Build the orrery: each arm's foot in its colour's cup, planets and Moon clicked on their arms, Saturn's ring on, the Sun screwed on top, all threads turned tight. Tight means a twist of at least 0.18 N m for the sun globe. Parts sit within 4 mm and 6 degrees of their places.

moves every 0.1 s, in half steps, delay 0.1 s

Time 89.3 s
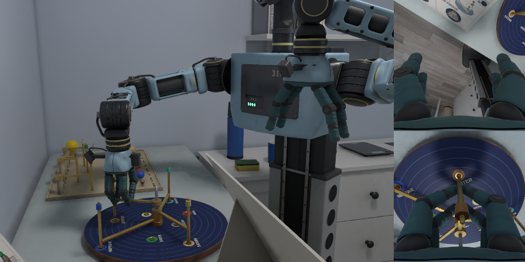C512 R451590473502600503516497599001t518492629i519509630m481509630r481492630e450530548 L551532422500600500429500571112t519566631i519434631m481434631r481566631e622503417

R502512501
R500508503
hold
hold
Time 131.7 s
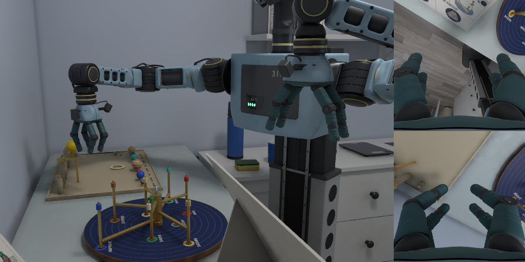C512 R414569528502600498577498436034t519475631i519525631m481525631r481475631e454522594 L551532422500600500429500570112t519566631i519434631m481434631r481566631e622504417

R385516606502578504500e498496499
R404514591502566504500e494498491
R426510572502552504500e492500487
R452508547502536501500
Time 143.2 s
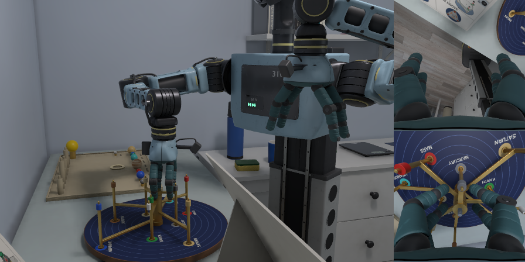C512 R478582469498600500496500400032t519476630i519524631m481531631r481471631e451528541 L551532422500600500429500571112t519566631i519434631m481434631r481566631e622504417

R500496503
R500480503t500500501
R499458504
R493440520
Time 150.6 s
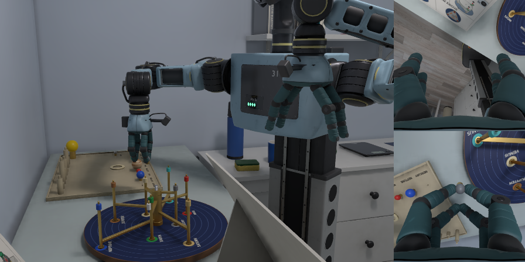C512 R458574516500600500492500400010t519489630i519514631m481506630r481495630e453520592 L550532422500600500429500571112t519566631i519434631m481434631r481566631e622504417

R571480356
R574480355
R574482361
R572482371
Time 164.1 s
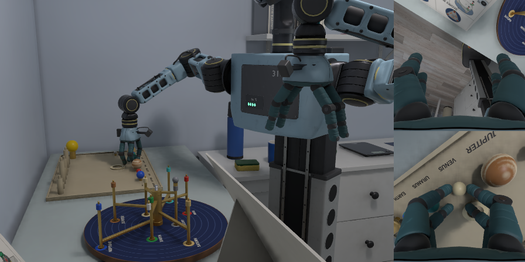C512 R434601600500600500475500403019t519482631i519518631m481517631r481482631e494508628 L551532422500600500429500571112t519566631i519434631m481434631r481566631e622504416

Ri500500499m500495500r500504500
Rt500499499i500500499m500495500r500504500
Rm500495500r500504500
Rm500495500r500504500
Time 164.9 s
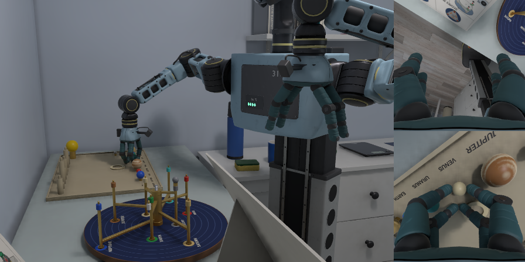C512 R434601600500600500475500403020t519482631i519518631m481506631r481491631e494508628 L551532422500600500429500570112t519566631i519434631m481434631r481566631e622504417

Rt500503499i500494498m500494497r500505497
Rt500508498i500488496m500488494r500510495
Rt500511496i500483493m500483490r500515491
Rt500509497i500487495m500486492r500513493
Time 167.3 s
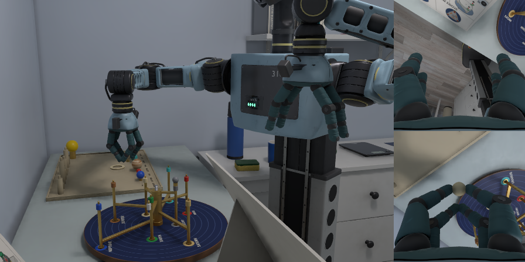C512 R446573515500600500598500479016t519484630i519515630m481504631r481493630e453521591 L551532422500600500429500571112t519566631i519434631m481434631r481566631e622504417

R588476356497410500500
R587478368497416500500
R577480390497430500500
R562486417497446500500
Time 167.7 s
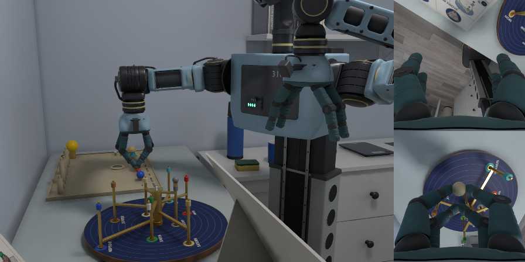C512 R459569491500600501595500530016t519484630i519515630m481504631r481493630e447523566 L551532422500600500429500571112t519566631i519434631m481434631r481566631e622504417

R542490447498464499500
R523494472
hold
hold
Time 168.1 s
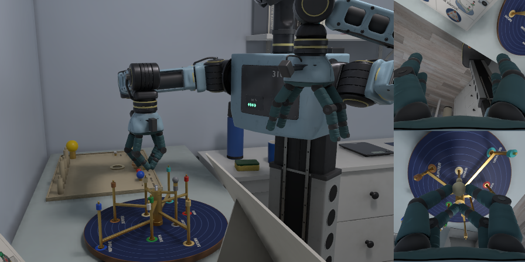C512 R467567479500600501585499553016t519484630i519515630m481504631r481493630e448523552 L551532422500600500429500571112t519566631i519434631m481434631r481566631e622504417

R500500503497500500500
hold
hold
R500508503
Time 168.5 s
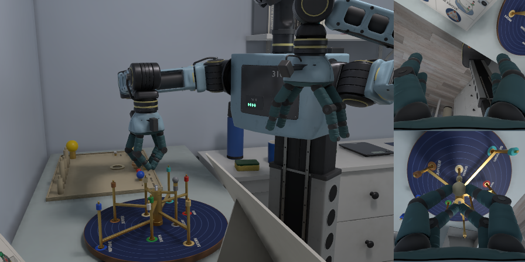C512 R468567479500600500584500554016t519484630i519515630m481504631r481493630e448523552 L551532422500600500429500570112t519566631i519434631m481434631r481566631e622504417

R500516503
R500520503
R502518501
R502514501
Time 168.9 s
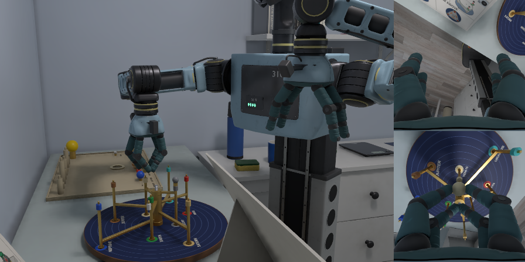C512 R467569479500600500584500554016t519484630i519515630m481504631r481493630e448524553 L551532422500600500429500570112t519566631i519434631m481434631r481566631e622504417

R502512501
R500508503
R500508503
Re499492502
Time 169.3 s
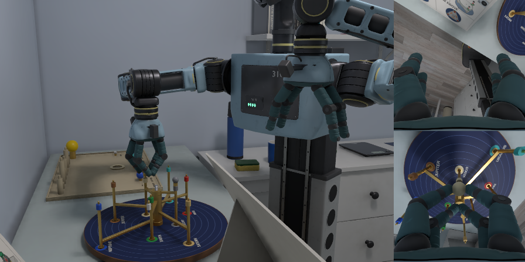C512 R468571479500600500584500554015t519484630i519515630m481504631r481493630e448525553 L551532422500600500429500571112t519566631i519434631m481434631r481566631e622504417

hold
hold
hold
hold
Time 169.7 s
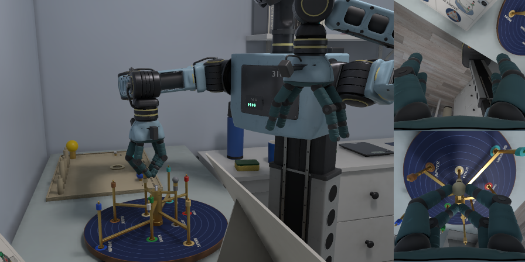C512 R468572479500600500584500554015t519484630i519515630m481504631r481493630e448524553 L551532422500600500429500571112t519566631i519434631m481434631r481566631e622504417

hold
hold
R500498503
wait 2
Rt500505499i500492498m500492497r500508497
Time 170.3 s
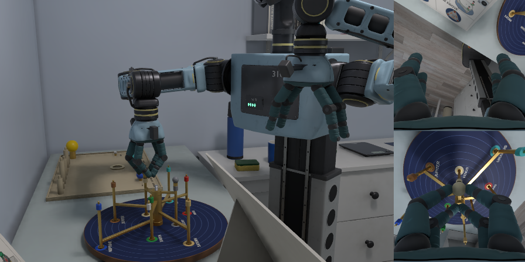C512 R467572479500600500584500554015t519484630i519515630m481504631r481493630e448524553 L551532422500600500429500570112t519566631i519434631m481434631r481566631e622504417

Rt500501500i500501500m500499500r500499500
R500500503t500498500i500502500m500502500r500498500
Rt500496500i500504500m500504500r500496500
Rt500492500i500506500m500513500r500488500
Rt500492500i500507500m500515500r500488500
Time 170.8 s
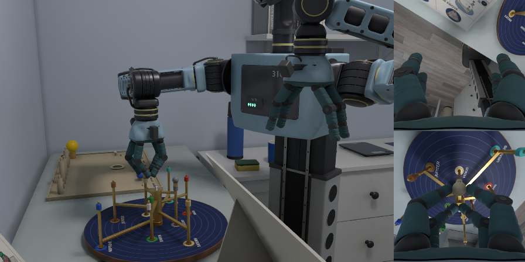C512 R467572479500600500584500554020t519482630i519518631m481507631r481491631e448524553 L551532422500600500429500571112t519566631i519434631m481434631r481566631e622504417

Rt500498500i500502500r500490500
Rt500502500
R500492503
R500482503
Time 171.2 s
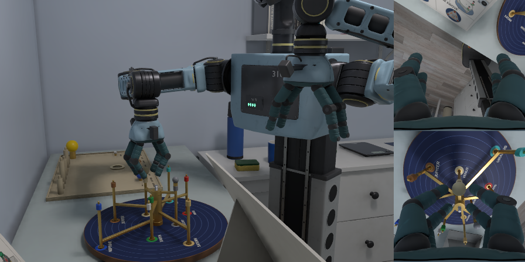C512 R467572479500600500584500554030t519476631i519523631m481520631r481479631e448524553 L551532422500600500429500571112t519566631i519434631m481434631r481566631e622504417

R500472503m500501500r500499500
R502470501
R502476501
hold
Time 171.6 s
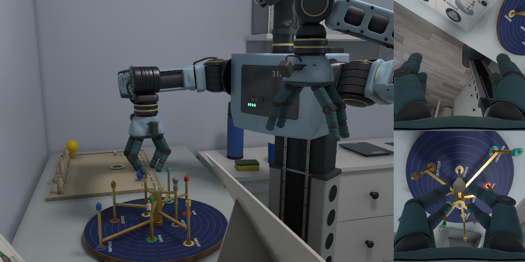C512 R467569479500600499584500554027t519478631i519522631m481522631r481478631e448522553 L551532422500600500429500571112t519566631i519434631m481434631r481566631e622504417

R499494502502500501500
hold
hold
hold
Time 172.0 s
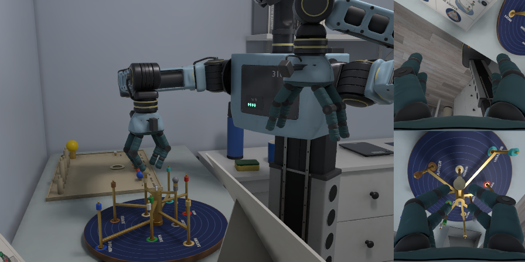C512 R467567479500600500584500554027t519478631i519522631m481522631r481478631e448522552 L551532422500600500429500570112t519566631i519434631m481434631r481566631e622504417

Rt500504500i500496500m500495500r500505500
hold
Ri500496500m500495500r500505500
Rt500504500i500496500m500495500r500505500
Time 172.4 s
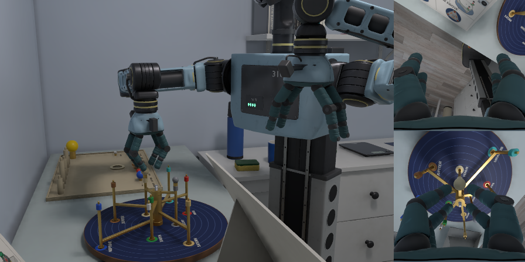C512 R467567479500600500584500554021t519481631i519519631m481518631r481482631e448522552 L551532422500600500429500571112t519566631i519434631m481434631r481566631e622504417

Ri500496500m500495500r500505500
Rt500504500i500496500m500495500r500505500
Rt500504500i500496500m500495500r500505500
Ri500496500m500495500r500505500
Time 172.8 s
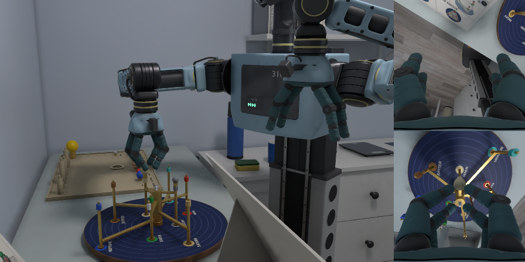C512 R467567479500600500584500554013t519485631i519515631m481513631r481487631e448522552 L551532422500600500429500571112t519566631i519434631m481434631r481566631e622504417

Rt500504500i500496500m500495500r500505500
Rt500504500i500496500m500495500r500505500
Ri500496500m500495500r500505500
Rt500504500i500496500m500496500r500504500
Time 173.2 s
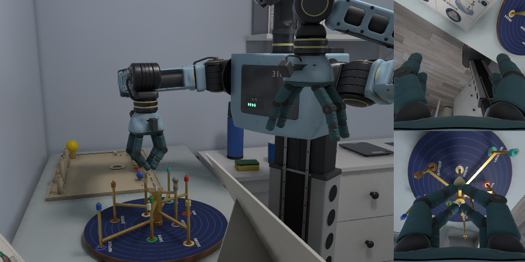C512 R467567479500600500584500554004t519490631i519510631m481508631r481492631e448522552 L551532422500600500429500571112t519566631i519434631m481434631r481566631e622504417

R502500501t500504501i500500501
R502506501i500502500
R503512502t500502499i500495498m500493497r500507497
R503516502t500512493i500479489m500478488r500522488
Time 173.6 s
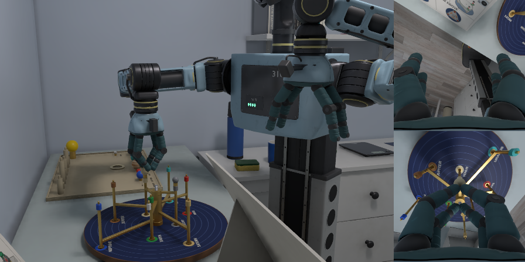C512 R467568479500600500584500554000t519494631i519510631m481507632r481493632e448522552 L551532422500600500429500571112t519566631i519434631m481434631r481566631e622504417

R502516504t500521486i500465477m500465475r500535475
R500516503t500517490i500471483m500470480r500530481
R500518503t500513494i500478488m500475486r500524486
R499520502500500497500t500508497i500484493m500481491r500518491
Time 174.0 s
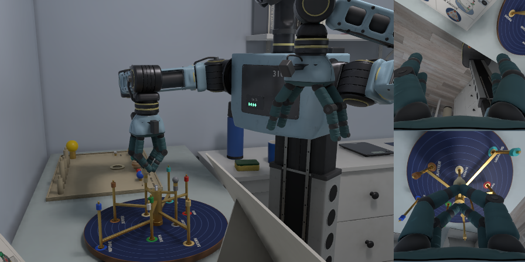C512 R468568479499600500584501554000t519495629i519506630m481505631r481495631e448522552 L551532422500600500429500570112t519566631i519434631m481434631r481566631e622504417

R499522502t500504499i500490497m500488495r500512495
Rt500503499i500492497m500489495r500510495
Rr500511495
hold
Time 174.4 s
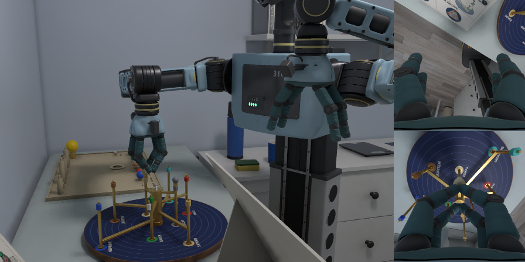C512 R468569479499600501584500554000t519494630i519507630m481505632r481494632e448522552 L551532422500600500429500570112t519566631i519434631m481434631r481566631e622504417

hold
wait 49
R500498503
R498476506t500502499i500495498m500493496r500507496
R491452516497504498500t500493500i500505500m500504498r500496498
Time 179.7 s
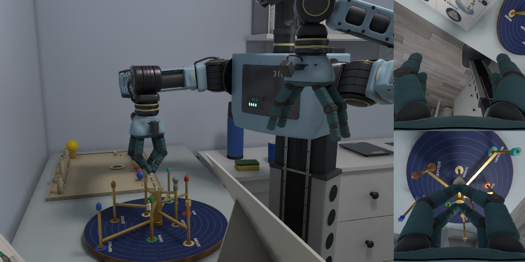C512 R468569479499600501584500554000t519493630i519507630m481505632r481494632e448523552 L551532422500600500429500570112t519566631i519434631m481434631r481566631e622504417

R482434534498510499500t500485501i500515501m500515499r500485499
R467446568498520499500t500485501i500516501m500517500r500484500
R450476600500530500500m500514500
R436506625500540500500t500495500r500493500
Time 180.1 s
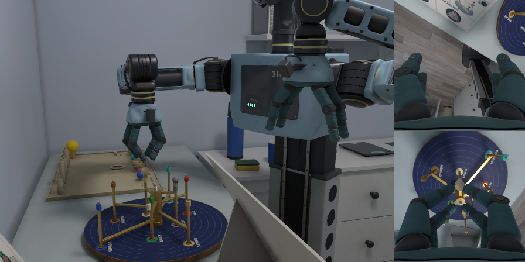C512 R465561483500600500587500549019t519482631i519517631m481516631r481484631e447520557 L551532422500600500429500571112t519566631i519434631m481434631r481566631e622504417

R428524639500544500500i500503500
R427532648500546500500
R430536653503548500500
R436536655503548500500
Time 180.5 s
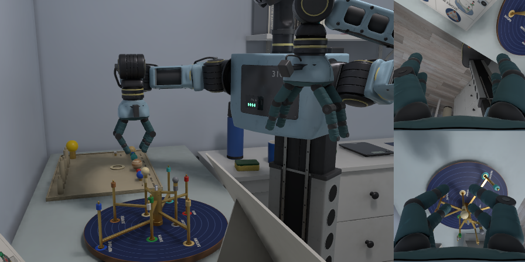C512 R454563504500600499596500529030t519477631i519523631m481523631r481477631e449520580 L551532422500600500429500570112t519566631i519434631m481434631r481566631e622504417

R438536656503548500500
R442536657502548501500
R446536659502548501500
R450536660502548501500e596470602
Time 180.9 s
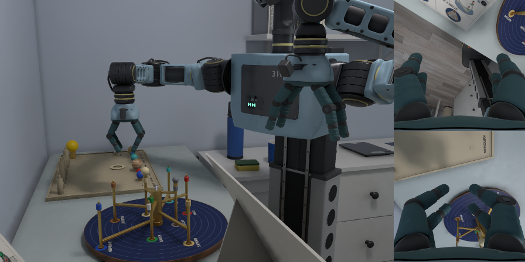C512 R444569529500600499600500502030t519477631i519523631m481523631r481477631e460517604 L551532422500600500429500570112t519566631i519434631m481434631r481566631e622504417

R453534660502548501500e596472585
R458536659502548501500e594476571
R463534660502548501500e590478557
R466534662502548501500e585478546
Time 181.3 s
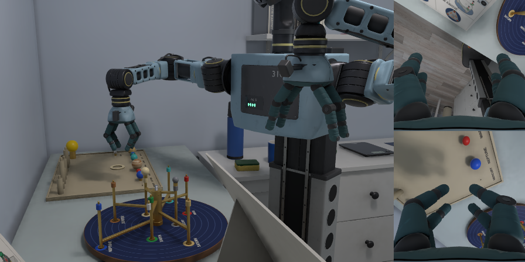C512 R436575555500600499597500475030t519477631i519523631m481523631r481477631e476512620 L551532422500600500429500570112t519566631i519434631m481434631r481566631e622504417

R469534662502548501500e575484536
R472536664503548500500
R475534664502548501500
R481536666502548501500
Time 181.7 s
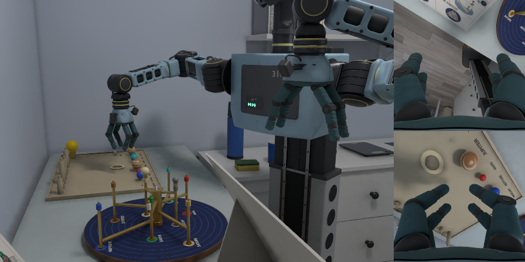C512 R430580581500600499587499450030t519477631i519523631m481523631r481477631e490509627 L551532422500600500429500570112t519566631i519434631m481434631r481566631e622504417

R485534664502548501500
R489532654502544501500
R492528641503540500500
R495522614502532501500e514512505
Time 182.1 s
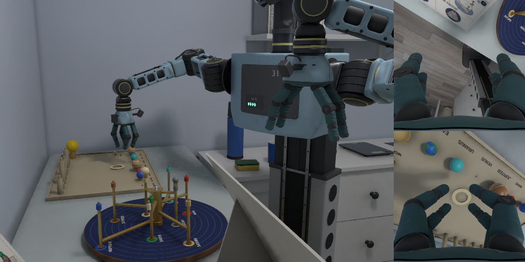C512 R427586607500600499570499429030t519477631i519523631m481523631r481477631e497508629 L551532422500600500429500570112t519566631i519434631m481434631r481566631e622504417

R496516585502524501500e508512503
R498510549502514501500
R500504523
hold
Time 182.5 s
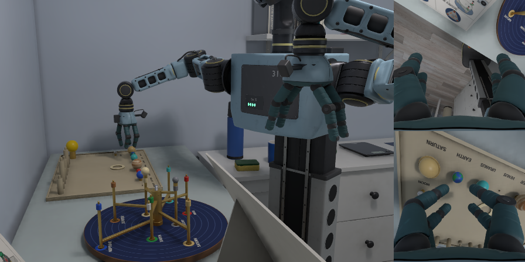C512 R427590623500600499558499419030t519477631i519523631m481523631r481477631e499509629 L551532422500600500429500570112t519566631i519434631m481434631r481566631e622504417

hold
hold
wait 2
R504498498
hold
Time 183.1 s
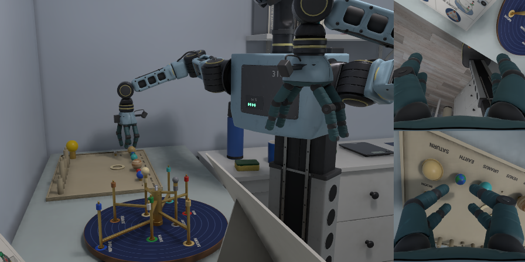C512 R427590624500600500558500418030t519477631i519523631m481523631r481477631e499509629 L551532422500600500429500571112t519566631i519434631m481434631r481566631e622504417

hold
hold
R501524498
R502548497
R502558497
